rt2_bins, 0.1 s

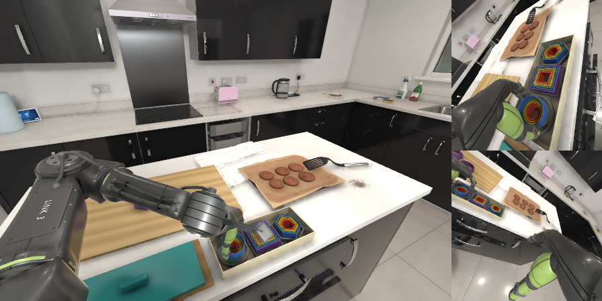R 449 -231 1197, 0 0 -100, 76 65 0, 96, tips 15 -12 123, 21 106 124, 4 106 125, -13 107 122, -28 104 102. L 395 208 997, 0 0 -100, -98 -18 0, 62, tips 15 -8 125, 24 -86 126, 6 -85 125, -10 -42 56, -22 -42 51. Base. Camera 101 47 1439, 76 46 -46, 52 -86 0

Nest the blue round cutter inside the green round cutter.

0 128 128 128 128 128 128 0 128 128 128 128 128 128 128 128 128 128 128 128 128 128 128 128 128 125 128 128 128 129 128 128 128 128 128 128 128 128 128 128 128 128 128 128 128 128 128 128
